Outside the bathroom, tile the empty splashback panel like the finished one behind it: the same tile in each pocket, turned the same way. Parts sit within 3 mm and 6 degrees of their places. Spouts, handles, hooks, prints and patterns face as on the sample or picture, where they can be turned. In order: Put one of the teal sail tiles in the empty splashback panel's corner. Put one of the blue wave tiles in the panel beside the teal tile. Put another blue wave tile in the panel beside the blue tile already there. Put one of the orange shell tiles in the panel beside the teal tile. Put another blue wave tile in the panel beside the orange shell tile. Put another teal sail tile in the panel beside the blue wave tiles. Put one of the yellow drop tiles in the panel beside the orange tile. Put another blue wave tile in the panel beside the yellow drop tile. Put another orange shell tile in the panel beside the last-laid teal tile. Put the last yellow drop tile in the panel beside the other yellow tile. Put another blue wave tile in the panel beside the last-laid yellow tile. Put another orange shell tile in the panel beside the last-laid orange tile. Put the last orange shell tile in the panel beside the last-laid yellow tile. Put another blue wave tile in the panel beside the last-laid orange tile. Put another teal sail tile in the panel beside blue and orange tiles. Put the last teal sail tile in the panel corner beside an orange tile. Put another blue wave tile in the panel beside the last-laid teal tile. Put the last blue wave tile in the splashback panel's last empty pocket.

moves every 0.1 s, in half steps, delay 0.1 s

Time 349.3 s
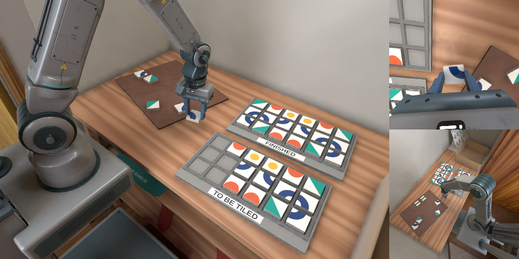C543 R502647424500600500409500541047e456522390

R556500405500512500500
R556500405500512500500
R556500405500512500500
R555502408500512500500
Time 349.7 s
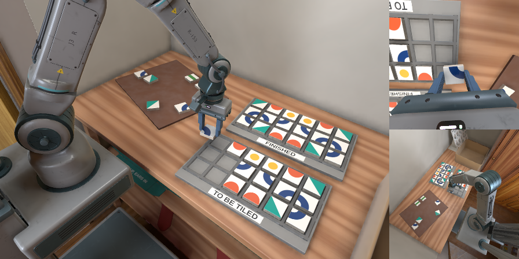C543 R514647404500600501413499549047e461522382

R550508417498510501500
R542512429497510499500
R529516449499510498500
R518518469499508498500
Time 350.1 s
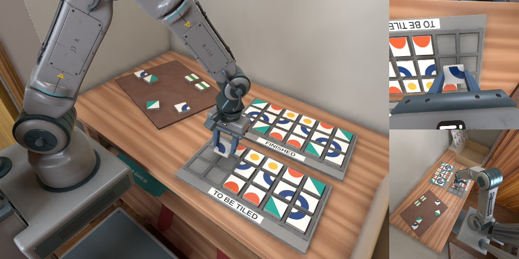C543 R524649387500600500417500556047e467525375

R508512488500504500500
R503504497
hold
hold
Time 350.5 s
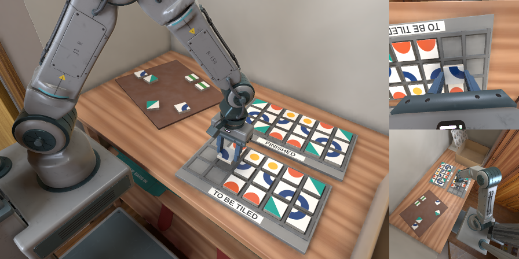C543 R526651385500600500419500558047e469526373

R498516501
R496534500
R497536499
R499524498
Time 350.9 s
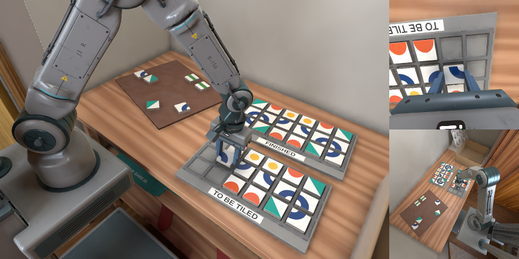C543 R525656385500600500419500558047e471528374

R500512500
R500506500500498500510
R500502500500498500504
R500498500
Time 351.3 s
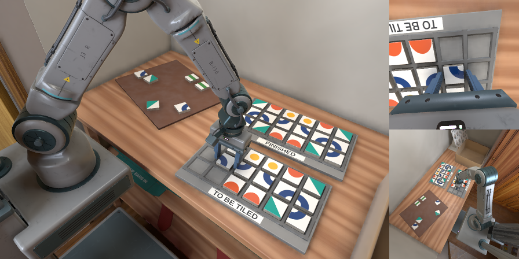C543 R525658384500600500418500558051e474530374

R500486500
R497472503
R489458520500492500500
R476454540500484500500
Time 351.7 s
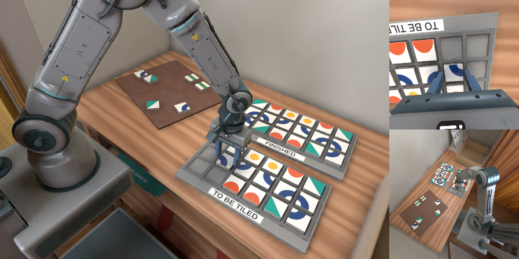C543 R525654385500600500418500557051e472528374

R462464565500478500500
R449478581500474500509
R444490590500472500500
R443496593500472500500
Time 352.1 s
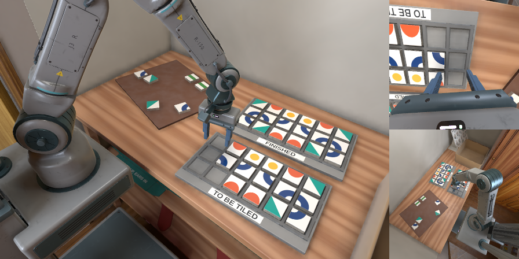C543 R515647402500600500408500540060e462522379

R445498592500472500500
R444500595500472500500
R443498593500472500500
R443500593501472502500
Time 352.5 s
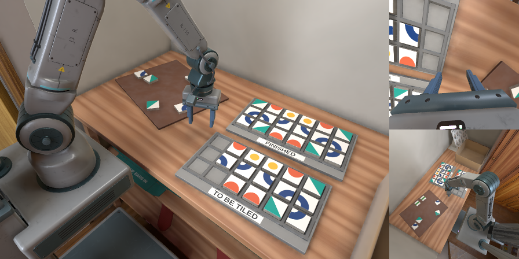C543 R504647419501600500403501523060e458522385

R445498592501472502500
R445500592500472500500
R445498592500472500500
R443500593500472500500
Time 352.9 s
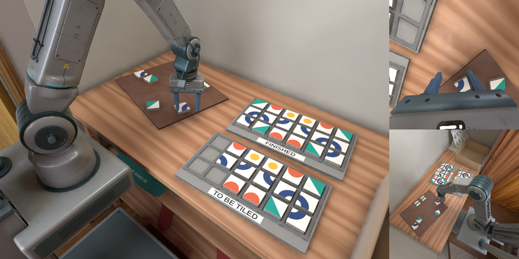C543 R492647438500600500400500503060e455522393

R445500592500472500500
R443500593501472502500
R443498593503472501500
R443498593502472499500
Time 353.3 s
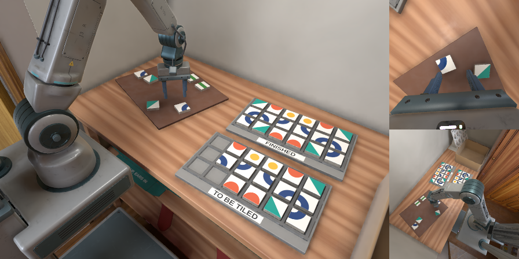C543 R478647460500600500402500479060e453526404

R445498592500472500500
R445500592500472500500
R445500592500472500500
R443500593500472500500
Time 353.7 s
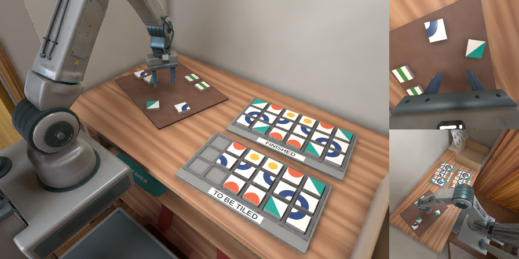C543 R468647477500600500407500462060e451529412

R444502595502472499500
R445504592502472499500e495540552
R449506581500472500500
R459510569501474502500
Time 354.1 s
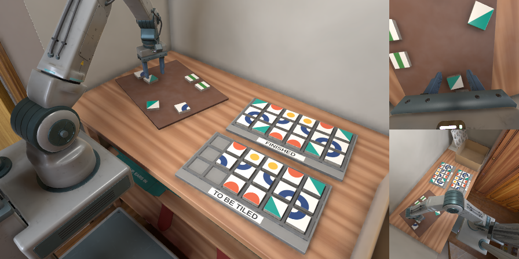C543 R456647496500600500417500444060e449537424

R472516548501478502500
R482518529502482499500
R492512512502490499500
hold
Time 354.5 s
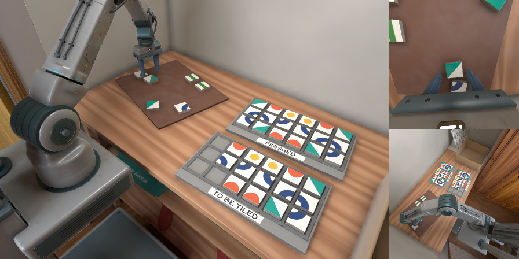C543 R450650506500600500427500432060e449544431

R500500500
R500500500500500500500
R500504500
R502522499
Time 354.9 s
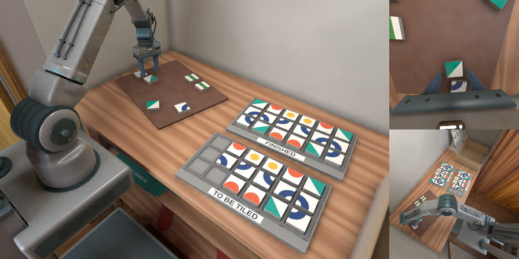C543 R450650506500600500427500432060e448544432

R499540498500498500500
R500540500
R500526500
R502514499
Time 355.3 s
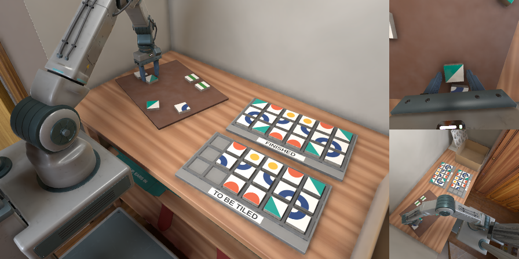C543 R450657506500600500428500431060e449547434

hold
hold
R500500500500500500460
R500500500500500500460
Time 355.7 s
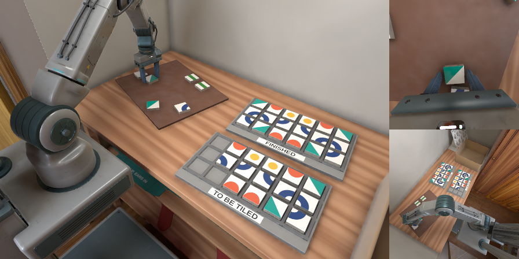C543 R450659506500600500428500431060e449548435

R500500500500500500460
R500500500500500500490
R499498498500500500490
R499484498500500500490
R503468497500502500500
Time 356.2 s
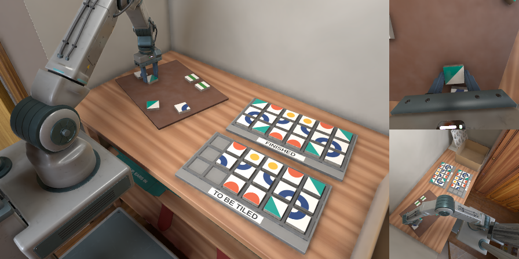C543 R450658506500600500428500431047e449548435

R511454480500508500500
R520450459500516500500
R534458430500524500500
R544474408500528500500
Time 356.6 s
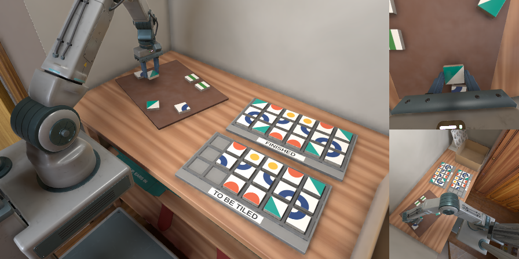C543 R453649500500600500422500437047e449542429

R550490400498528501500
R549496398498528501500
R549498398500528500500
R551498397500528500500
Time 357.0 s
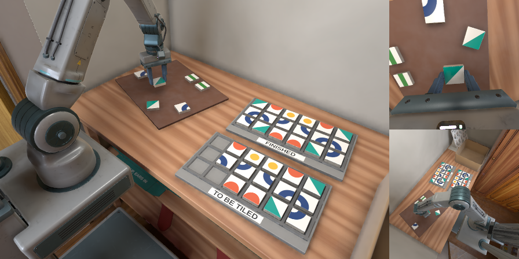C543 R463647479500600500411500454047e450532416

R551498397500528500500
R550500400498528501500
R549500398498528501500
R549498398500528500500
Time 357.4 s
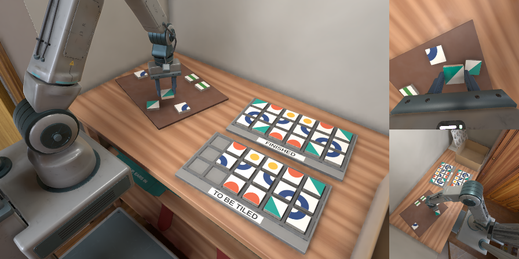C543 R474647457500600500404500474047e451525404

R551498397500528500500
R551498397500528500500
R550500400500528500500
R549500398498528501500
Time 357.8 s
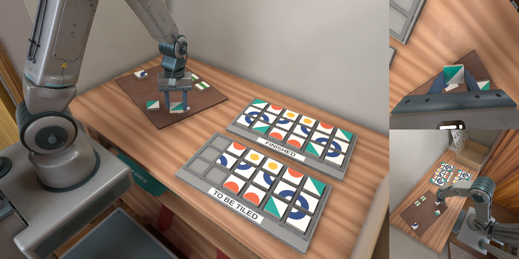C543 R485647436500600501400500494047e452521393

R549500398498528501500
R551498397500528500500
R550498400499528498500
R550500400499528498500
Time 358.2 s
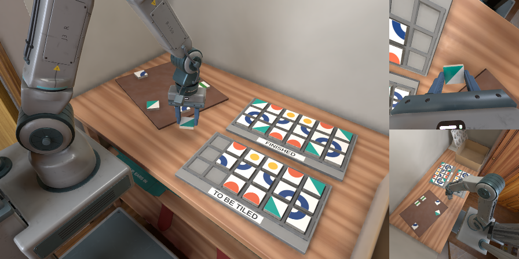C543 R497647411500600500402500517047e453518381

R550500400498528501500
R551500397498528501500
R551500397500528500500
R548504400500528500500
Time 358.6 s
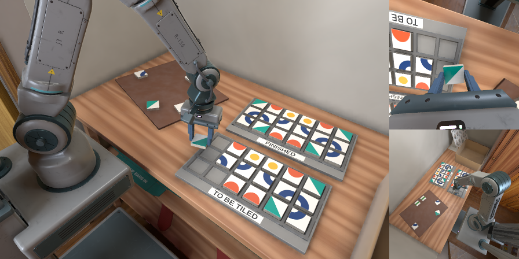C543 R506647393500600500406500535047e456519375

R544506408500528500500
R538510424499528498500
R526516448499524498500
R515518468498518501500
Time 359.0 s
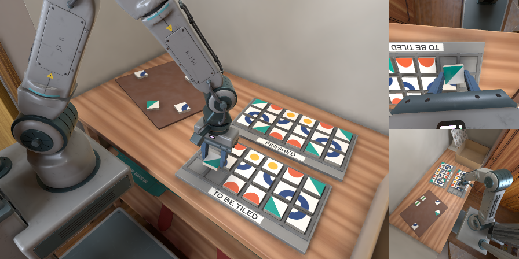C543 R515649375500600500415500553047e461521368

R507512486498510501500
R503504497
hold
hold
